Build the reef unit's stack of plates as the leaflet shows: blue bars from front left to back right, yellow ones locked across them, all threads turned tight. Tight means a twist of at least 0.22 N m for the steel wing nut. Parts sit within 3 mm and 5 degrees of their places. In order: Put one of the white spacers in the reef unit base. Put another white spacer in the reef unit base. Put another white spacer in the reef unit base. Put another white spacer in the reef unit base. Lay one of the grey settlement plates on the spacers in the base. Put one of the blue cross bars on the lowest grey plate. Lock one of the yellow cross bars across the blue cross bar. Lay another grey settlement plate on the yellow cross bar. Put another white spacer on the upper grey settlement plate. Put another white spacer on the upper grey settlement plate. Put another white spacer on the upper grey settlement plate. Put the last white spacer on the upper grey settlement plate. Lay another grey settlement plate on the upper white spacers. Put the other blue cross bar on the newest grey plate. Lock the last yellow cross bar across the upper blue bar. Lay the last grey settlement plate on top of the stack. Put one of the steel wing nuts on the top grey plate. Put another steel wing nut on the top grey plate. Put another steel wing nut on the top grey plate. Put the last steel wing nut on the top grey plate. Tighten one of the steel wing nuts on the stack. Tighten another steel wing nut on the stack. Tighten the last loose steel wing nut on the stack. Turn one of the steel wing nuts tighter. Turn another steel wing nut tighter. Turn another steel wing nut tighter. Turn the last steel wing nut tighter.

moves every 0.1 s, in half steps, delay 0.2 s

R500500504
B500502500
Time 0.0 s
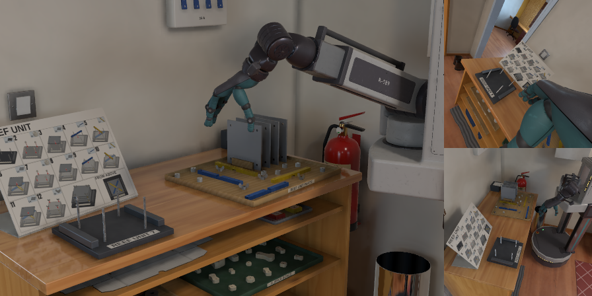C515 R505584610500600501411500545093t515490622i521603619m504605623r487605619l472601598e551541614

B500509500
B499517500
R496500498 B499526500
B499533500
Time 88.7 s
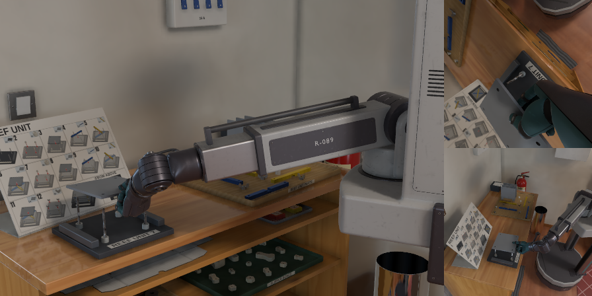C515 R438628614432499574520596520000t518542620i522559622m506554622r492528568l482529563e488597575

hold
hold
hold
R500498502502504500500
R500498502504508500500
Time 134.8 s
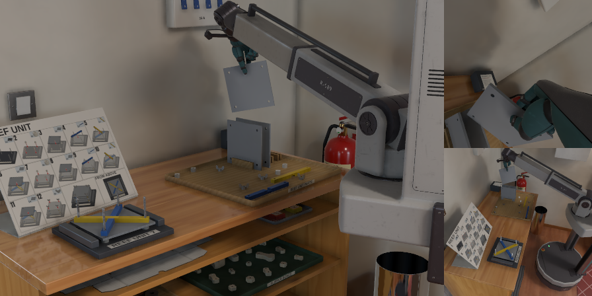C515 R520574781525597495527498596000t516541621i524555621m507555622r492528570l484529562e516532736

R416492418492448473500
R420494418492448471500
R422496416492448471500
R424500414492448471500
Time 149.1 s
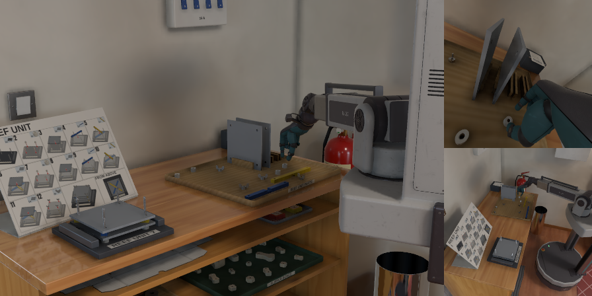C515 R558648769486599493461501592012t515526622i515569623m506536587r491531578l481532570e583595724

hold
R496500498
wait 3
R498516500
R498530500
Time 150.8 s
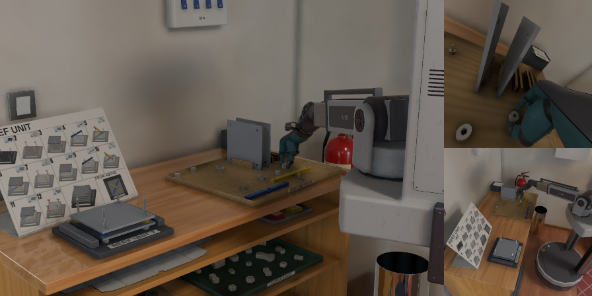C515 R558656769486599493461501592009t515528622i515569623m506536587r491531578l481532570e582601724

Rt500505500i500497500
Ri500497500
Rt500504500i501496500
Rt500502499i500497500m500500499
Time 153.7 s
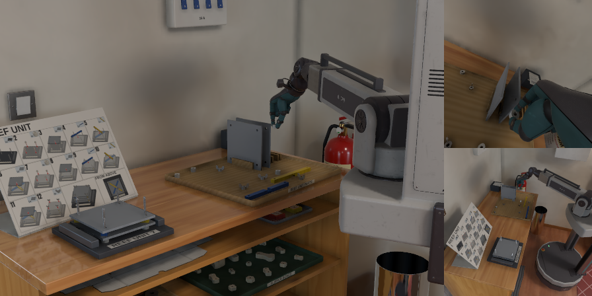C515 R548618760487599493455500589000t516537622i516563622m507533570r492528564l483531557e576570716

R419496428500484502500
R421496428498484502500
R423496428498484502500
R421496428500484500500
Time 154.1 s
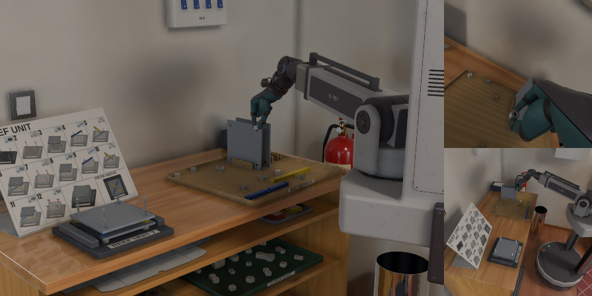C515 R529614742488599492444500583000t516537622i516563622m507533570r492528564l483531557e564568704

R421496428500484500500
R421498428498484502500
R423500428498484502500
R423500428498486502500
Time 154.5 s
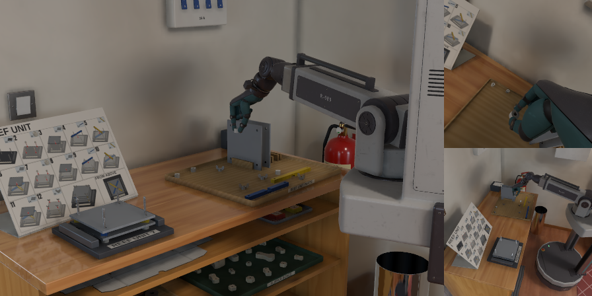C515 R512613726489599491434500575000t516537622i516563622m507533570r492528564l483531557e552567692

R423502428500486502500
R423502430500484500500
R421504428498484500500
R421504428498484502500
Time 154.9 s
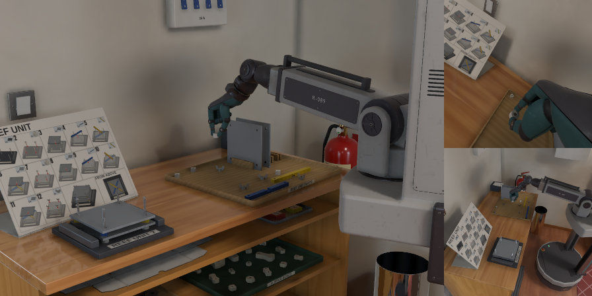C515 R495613710490599490426500567000t516537622i516563622m507533570r492528564l483531557e541567681

R423504430500484502500
R421506428500484502500
R423508430498484502500
R423508430498484500500
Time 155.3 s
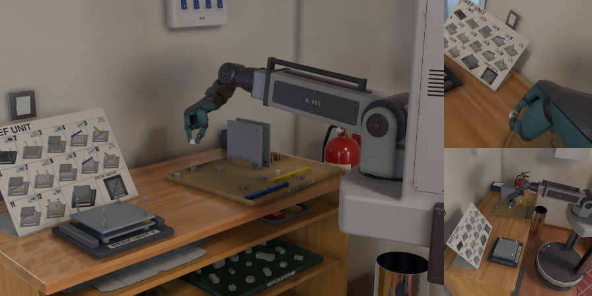C515 R478614694492599489419500558000t516537622i516563622m507533570r492528564l483531557e528567671

R423508430498486500500
R423508430500486502500
R423510430500484502500
R425512430498484502500
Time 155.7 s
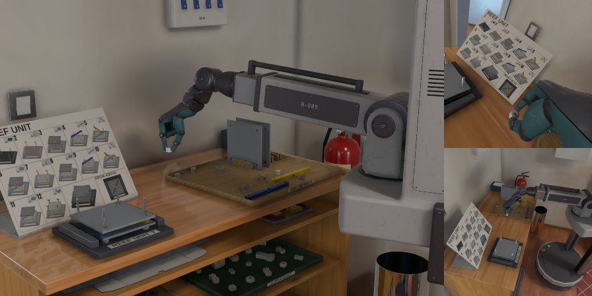C515 R463616679493599487413501549000t516537622i516563622m507533570r492528564l483531557e513568662

R423512430498484502500
R423512430500484502500
R423514430500486500500
R425514430498486500500
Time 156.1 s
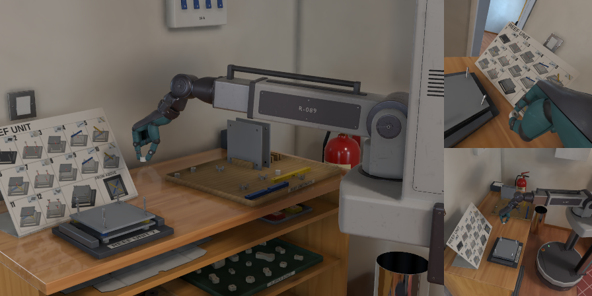C515 R447618663494599486408500539000t516537622i516563622m507533570r492528564l483531557e499570652

R425514432498484502500
R425516430500484502500
R425514432500486502500t503512496
R423514432498486502500
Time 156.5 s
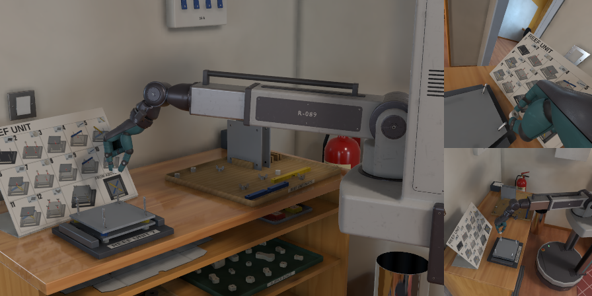C515 R428622645496599486403500526000t516537622i516563622m507533570r492528564l483531557e483573642

R429516435498486500500
R436520441500486500500
R457526463500490502500
R479530484
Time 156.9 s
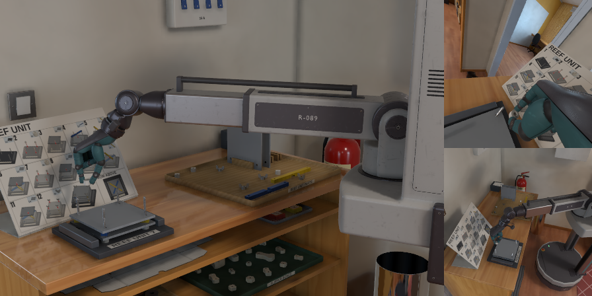C515 R411625630498599485401500515000t517536622i516563622m507533570r492528564l483531557e467575633

R494518496
R500506502
R500500504
hold
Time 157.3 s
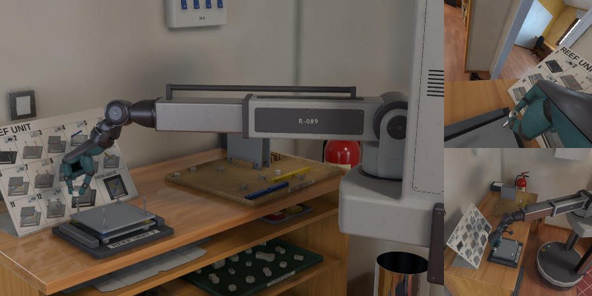C515 R407630626498599485401500512000t517536622i516563622m507533570r492528564l483531557e461580629

hold
hold
R502500504
hold
R502498504t500512495
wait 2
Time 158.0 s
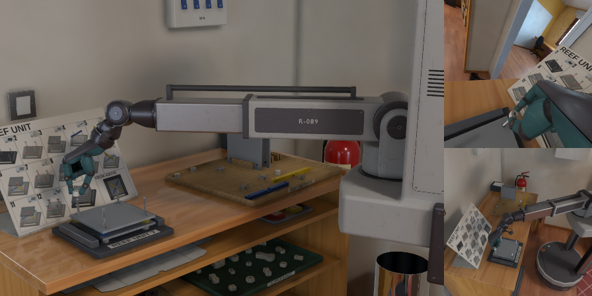C515 R407631626498599485401499512000t517536622i516563622m507533570r492528564l483531557e461580629

hold
R502502502500500502500
R502504502500500504500
R502506504
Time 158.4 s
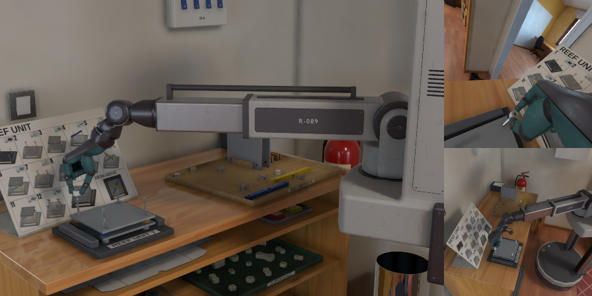C515 R407630626498599485401499512000t516537622i516563622m507533570r492528564l483531557e461580629

R502508504
R500508502
R500510502
R500518502
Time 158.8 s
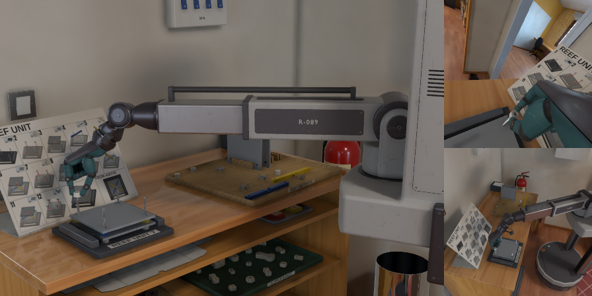C515 R407631626496599485401498512000t516537622i516563622m507533570r492528564l483531557e462582629

R500528502
R500536502
R502540502
R502534502t502512496i501488497
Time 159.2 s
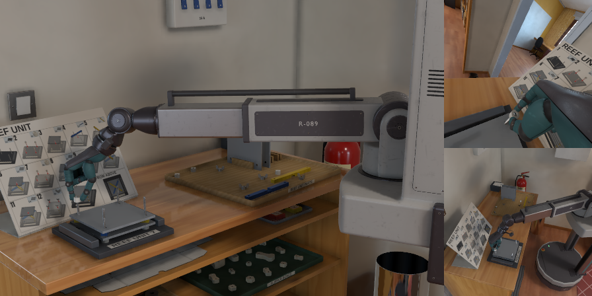C515 R407635626496599485401498512000t516537622i516563622m507533570r492528564l483531557e462585629

R500526502
R500512502
hold
hold
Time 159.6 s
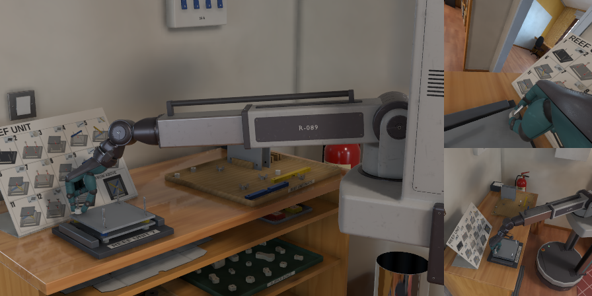C515 R408643626496599485401498512000t516536622i516563622m507533570r492528564l483531557e462592629

R500500502t501506498i501494499
R500502502t500500499i500499500r500500501
Rt500499500i500501500r500500501
Rt500499500r500500499
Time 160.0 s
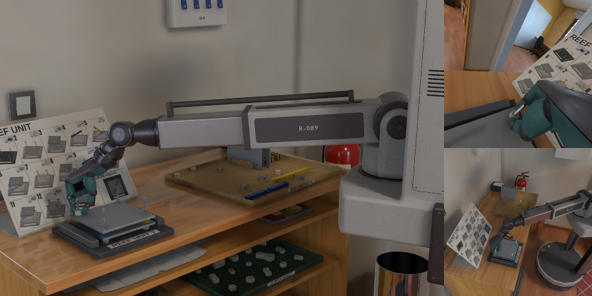C515 R408644626496599485401498512000t516536622i516564622m507533570r492529564l483531557e462592629

Rt500499500r500500499
Rt500498500i500501500
Rt500495500i500504500
Rt500495501
Rt500495501i500502500
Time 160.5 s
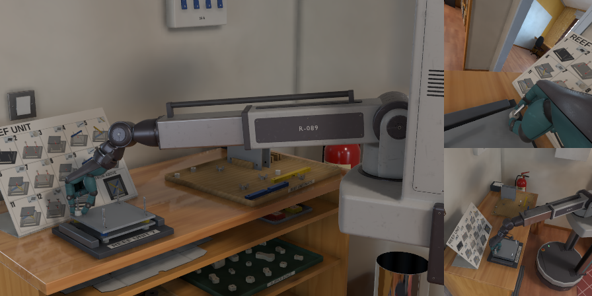C515 R408644626496599485401498512000t516535621i515565623m507533570r493528565l484531557e462592629

R500502502t500495501i500499500
Ri500498500
Ri500497500
Ri500497500
Rt501496501i500497500
R500490502
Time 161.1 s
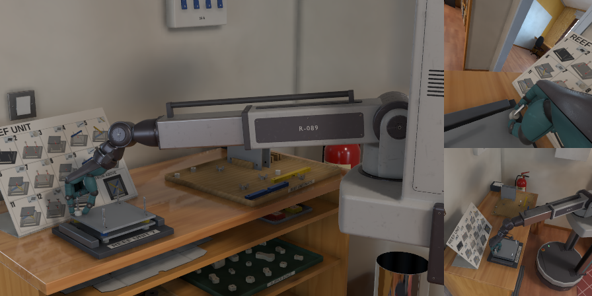C515 R407644626496599485401498512003t516532621i516567623m507533570r493528565l484531557e462592629

R502468502
R508444507t500500501
R515424517500502500500t499500500i500501500m500500504r500500503l500500502
R531434536500508500500t499498499i500503500m500501507r499501506l499500505
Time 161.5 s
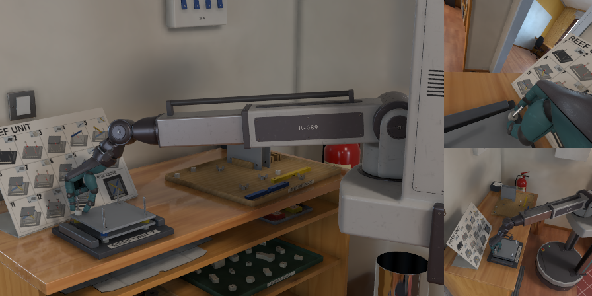C515 R407641626496599485401498512005t516528622i516564623m507533570r493528565l484531557e462590629

R552466562500512500500i499504500m500502512r499500506l499501510
R566490579500516500500t499498500m500502507r499502508l499500506
R570498581500518500500m500502506
R570500579500518498500i500501500r499502505l500501502
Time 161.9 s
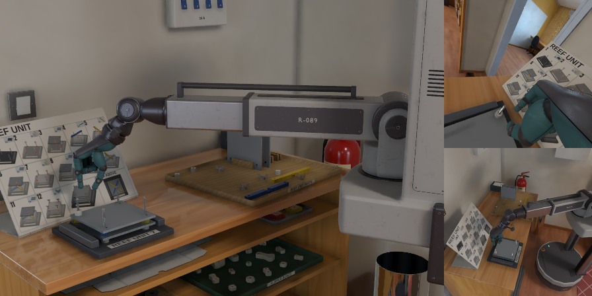C515 R414628634495599486402497518008t516527622i516567623m507533577r492529570l483531562e469579634

R570500579500516498500i500501500m500502506l500501506
R568500581500516498500r500501502
R570500581500518498500l500501504
R572500580500518498500
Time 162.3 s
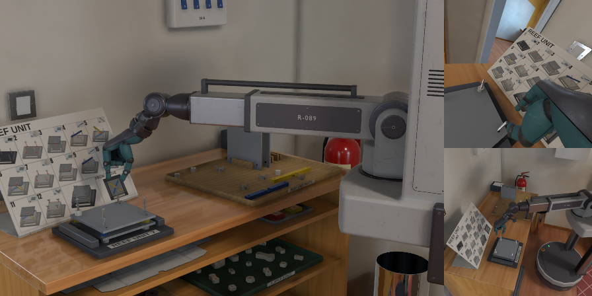C515 R430628651493599486405498530011t515526622i515568623m507535583r491531577l482532567e485579645

R572502580500518500500
R570504577500518500500
R573504576500516498500
R575506574502516498500
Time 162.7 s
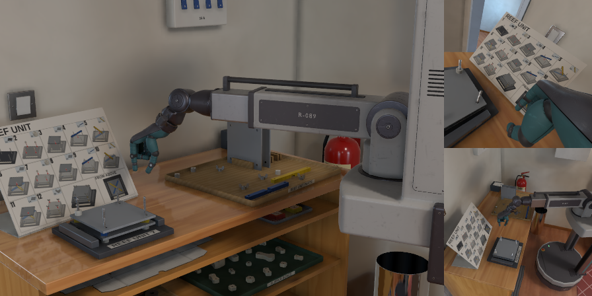C515 R446628669491599487410498543012t515526622i515569623m507537587r491532579l482532570e499579655

R575506572502516498500
R575508572500518498500
R577510572500518498500
R577510572500516498500
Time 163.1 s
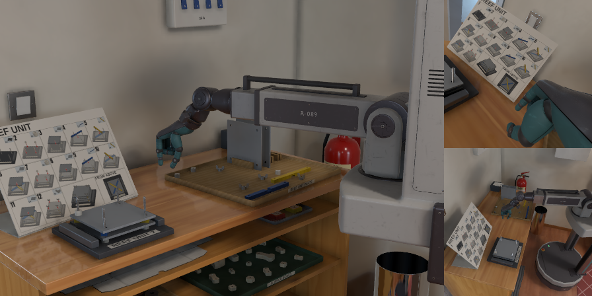C515 R462629685490599488416498554012t515526622i515569623m507537587r491532579l482532570e513580665

R579510570500516498500
R579510566500516498500
R579512566500518498500
R579514566500518498500
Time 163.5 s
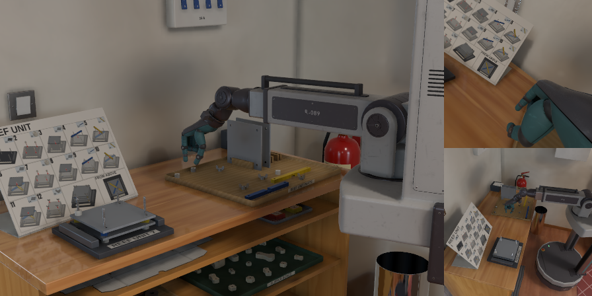C515 R480631700489599489424499564012t515526622i515569623m507537587r491532579l482532570e527581674

R581514564502516498500
R581516564502516498500
R582516562500516500500
R584518562500516500500
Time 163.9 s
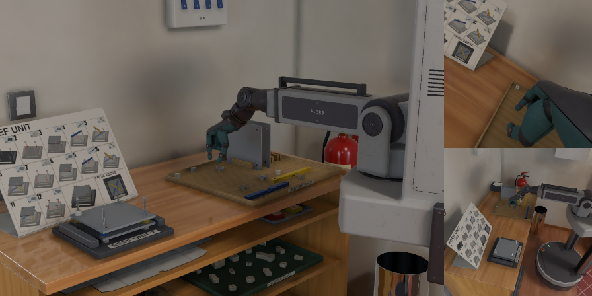C515 R498634714488599490432499574012t515526622i515569623m507537587r491532579l482532570e541583682

R584518560500516498500
R582518558500516498500
R584518558500516498500
R584520558500516498500
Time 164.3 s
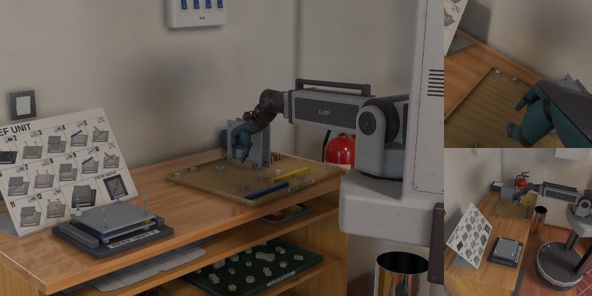C515 R517637728486599491442499581012t515526622i515569623m507537587r491532579l482532570e555586690

R582520558500516498500
R580518558500516498500
R576518556500516498500
R561522543500512498500
